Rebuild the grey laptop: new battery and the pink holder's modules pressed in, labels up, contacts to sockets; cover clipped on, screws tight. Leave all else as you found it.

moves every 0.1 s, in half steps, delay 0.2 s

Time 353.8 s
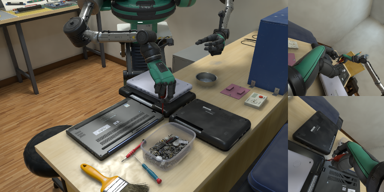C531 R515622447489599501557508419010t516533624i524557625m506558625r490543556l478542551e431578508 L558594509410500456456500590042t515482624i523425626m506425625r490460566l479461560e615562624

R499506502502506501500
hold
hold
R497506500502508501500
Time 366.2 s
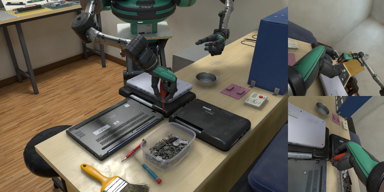C531 R515622448497600491595506531009t515534624i524558625m505557625r490543556l478542551e441573505 L558595508410500456456500590042t515482624i523425626m506425625r490460566l479461560e615562624

R493500505
hold
R497502503
hold
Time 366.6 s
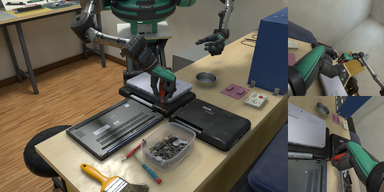C531 R514622448497600491595506530009t515533624i524558625m506558625r490543556l478542551e440573505 L558595508410500456456500590042t515482624i523425626m506425625r490460566l479461560e615562624

hold
hold
R503500500
hold
R503500500
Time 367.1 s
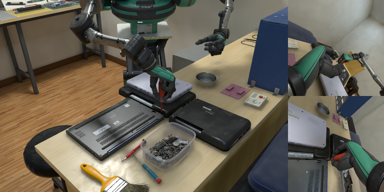C531 R513622448497600491595506530009t515533624i524558625m506558625r490543556l478542551e439573505 L558595508410500456456500590042t515482624i523425626m506425625r490460566l479461560e615562624

hold
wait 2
R500502500t502523491i498490496m499487494
R501506498t502526489i498488495m499486492
R501510498500514500500
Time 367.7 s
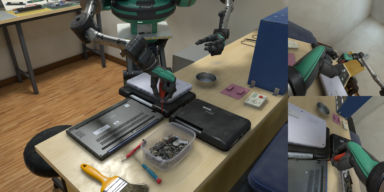C531 R514622448497600491595506530009t515533624i524558625m506558625r490543556l478542551e440573505 L558595508410500456456500590042t515482624i523425626m506425625r490460566l479461560e615562624

R501512498500538500500
R501512498500556500500
R501512498500564500500
R501512498500564500500
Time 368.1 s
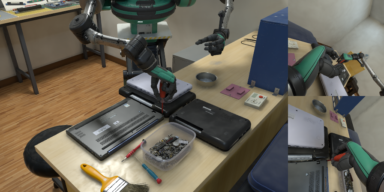C531 R514623448496600491598506519008t516533624i525556625m506557624r490543556l478542551e438575506 L558594509410500456456500590042t515482624i523425626m506425625r490460566l479461560e615562624

R498512499500564500500
R498514499500564500500
R498514499500564500500
R498514499500566500500
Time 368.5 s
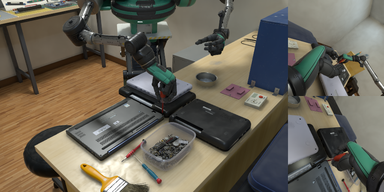C531 R515623448492599494596506473008t516534624i525556625m506557624r490543556l478542551e431577508 L558594509410500456456500590042t515482624i523425626m506425625r490460566l479461560e615562624

R497512500501566498500
R497512500501564498500
R498514499502564501500
R500514500502552501500
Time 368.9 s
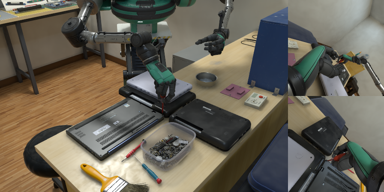C531 R515623448491600497574505433008t515534624i525556625m506557624r490543556l478542551e429579509 L558594509410500456456500590042t515482624i523425626m506425625r490460566l479461560e615562624

hold
R499512502502508501500
hold
hold
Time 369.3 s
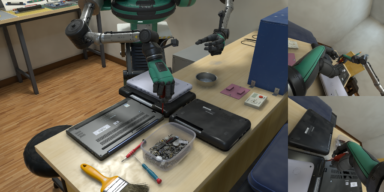C531 R515623448491600500547505412008t515534624i525556625m506557624r490543556l478542551e433581509 L558594509410500456456500590042t515482624i523425626m506425625r490460566l479461560e615562624

hold
R499514502
R499514502502514501500
R499514502502538501500
R499514502502556501500
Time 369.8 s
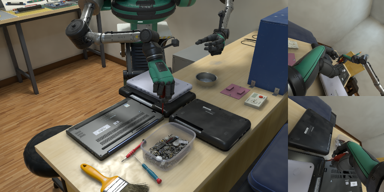C531 R515623448491600501546505411008t515534624i525556625m506557624r490543556l478542551e433581509 L558594509410500456456500590042t515482624i523425626m506425625r490460566l479461560e615562624

R499514502502564501500
R499514502502566501500
R497512500502564501500
R497512500502564501500
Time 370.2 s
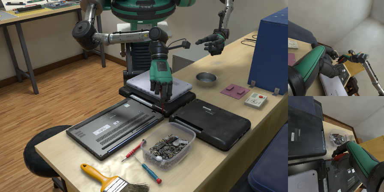C531 R515623448492600504508505400008t515534624i525556625m506557624r490543556l478542551e439582509 L558594509410500456456500590042t515482624i523425626m506425625r490460566l479461560e615562624

R497514500502566501500
R497514500502566501500
R497512500502564501500t503526489m500486493
R498512499502564501500
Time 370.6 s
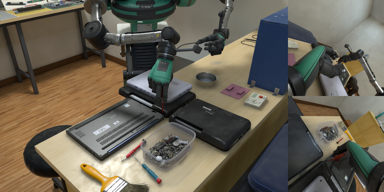C531 R515623448495600507462505408008t515534624i525556625m506557624r490543556l478542551e451582510 L558594509410500456456500590042t515482624i523425626m506425625r490460566l479461560e615562624

R500512500502564501500
R500512500500552500500m498487494
hold
hold
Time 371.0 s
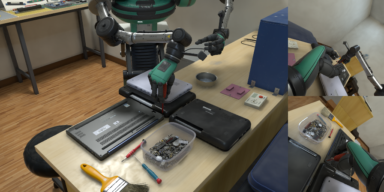C531 R514623448498600509426504433009t516534624i525556625m507558624r490543556l478542551e464579511 L558594509410500456456500590042t515482624i523425626m506425625r490460566l479461560e615562624

hold
R499500502t503525490
R499490502503494500500t503522492i497490497m500488495e485490490
R498488499500458500500t503520493i497491497m500489495e439488477
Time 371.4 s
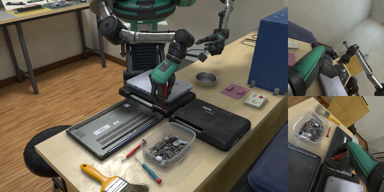C531 R515623448499600509422504438008t515534624i525557625m506558624r490543556l478542551e468578511 L558594509410500456456500590042t515482624i523425626m506425625r490460566l479461560e615562624

R499492502498416499500t502519493m500490495e399500475
R497500507501394498500t502518493i497491496e386510485
R497500507503390497500t501518494m500491496e392514497
R497498503501390498500t501517494i498492497e403512506
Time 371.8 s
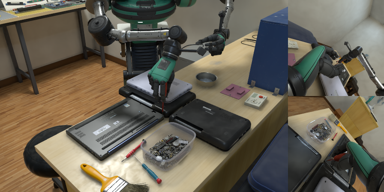C531 R515621448496600508452505413009t516534624i524557625m506557625r490543556l478542551e457577508 L558595508410500456456500590042t515482624i523425626m506425625r490460566l479461560e615562624

R499498502500390497500
R499500502501390496500m500492496
R499498502501390496500
R497496500501392496500t500516495
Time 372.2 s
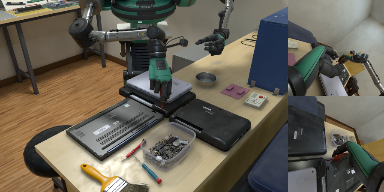C531 R514621448492600504529506404009t517533624i524558625m506557625r490543556l478542551e437579508 L558594508410500456456500590042t515482624i523425626m506425625r490460566l479461560e615562624

R498496499501394496500
R498498499501396498500
R500498497501396498500
R500498497503394497500
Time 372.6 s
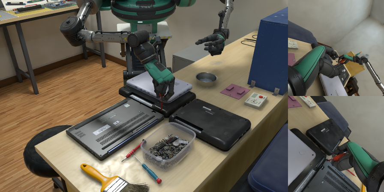C531 R514621449492600499588507452009t517533624i524557625m506557625r490543556l478542551e428577509 L558594508410500456456500590042t515482624i523425626m506425625r490460566l479461560e615562624

R501498498503394497500
R503498500500426497500
R503498500500468497500
hold
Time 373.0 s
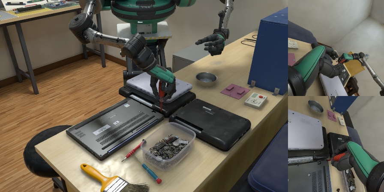C531 R514622448495600495597506524009t516533624i524557625m506557625r490543556l478542551e439573505 L558594508410500456456500590042t515482624i523425626m506425625r490460566l479461560e615562624

hold
R501494498
R504492495
hold
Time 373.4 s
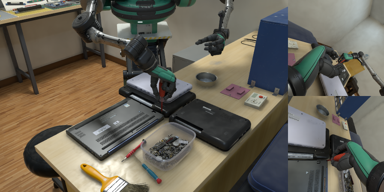C531 R514621448496600495595505530009t517533624i524557625m506557625r490543556l478542551e443572505 L558594508410500456456500590042t515482624i523425626m506425625r490460566l479461560e615562624

hold
hold
R498504499
R501508498
R503508500
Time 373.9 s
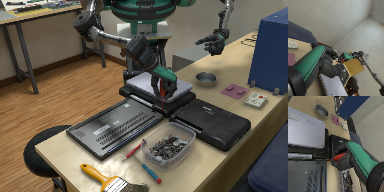C531 R514620447496600495595505530009t516533624i524557625m506557625r490543556l478542551e443571504 L558595508410500456456500590042t515482624i523425626m506425625r490460566l479461560e615562624

hold
R500502500
R500504500
hold
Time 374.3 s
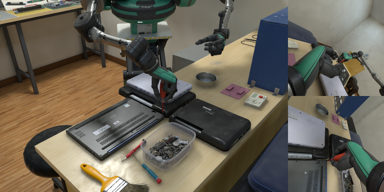C531 R515622447496600495595505530009t516533624i524557625m506557625r490543556l478542551e444572504 L558595508410500456456500590042t515482624i523425626m506425625r490460566l479461560e615562624

hold
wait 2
R497502500
hold
hold
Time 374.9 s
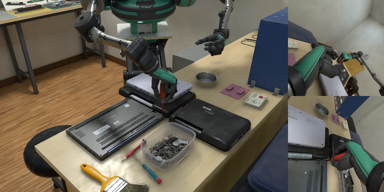C531 R515623447496600495595505530009t516533624i524557625m506557625r490543556l478542551e444572505 L558595508410500456456500590042t515482624i523425626m506425625r490460566l479461560e615562624

Rt499516494i498493497
hold
R500502500499502502500
R500502500499514502500
R500504500502528501500
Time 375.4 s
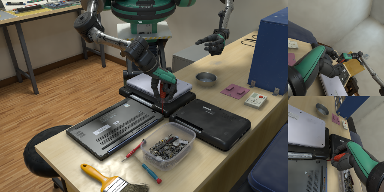C531 R514623447496600495595505530009t516533624i524557625m506557625r490543556l478542551e444572505 L558595509410500456456500590042t515482624i523425626m506425625r490460566l479461560e615562624

R498504499502542501500
R498504499500552500500
R498506499500566500500
R498506499500578500500
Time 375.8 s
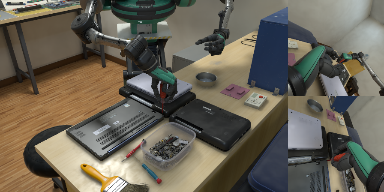C531 R515623447494600496599506513009t516533624i524557625m506557624r490543556l478542551e440574505 L558594509410500456456500590042t515482624i523425626m506425625r490460566l479461560e615562624

R497506500500584500500
R499506502500586500500
R499506502502584501500
R497506500502578501500
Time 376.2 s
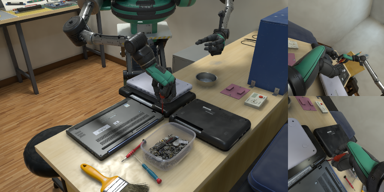C531 R514623447493600499592506461009t516533624i524557625m506557624r490543556l478542551e431577508 L558594509410500456456500590042t515482624i523425626m506425625r490460566l479461560e615562624

R499506502500566500500
R499506502500552500500
R499506502502530501500
R499506502502512501500
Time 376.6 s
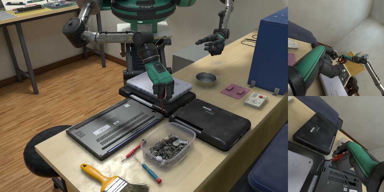C531 R514623447494600503558506419010t516533624i524557625m506557624r490543556l478542551e430579509 L558595509410500456456500590042t515482624i523425626m506425625r490460566l479461560e615562624

hold
hold
R500506500500502500500
R500506500502516501500
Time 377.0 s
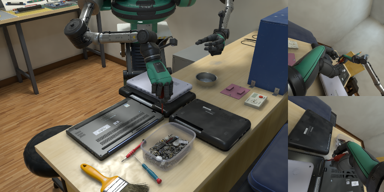C531 R514623447494600504546506411010t516533624i524557625m506558624r490543556l478542551e432580509 L558594509410500456456500590042t515482624i523425626m506425625r490460566l479461560e615562624

R499506502502534501500
R500506503502552501500
R500506503500568500500
R500506503500586500500
